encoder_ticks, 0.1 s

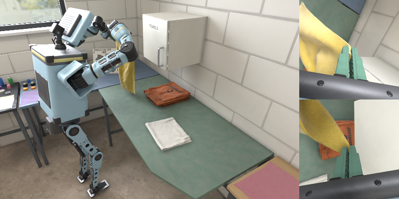R joints 122 26 -80 96 -106 94 -21, 530 -97 521, 65 -1 -76, 76 -1 65, 3. L joints 108 29 -61 100 -116 105 150, 531 143 522, 66 0 -76, 76 -1 66, 4. Torso joints 512. Base. Camera -405 -1312 950, 58 63 -52, 73 -68 -1
3434,2342,1136,3144,841,3117,1808,3,3272,2376,1357,3182,724,3246,3749,4,512,0,0,2048

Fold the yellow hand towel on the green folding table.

3447,2351,1142,3148,830,3112,1796,0,3289,2366,1360,3174,713,3249,3749,2,512,0,0,2048
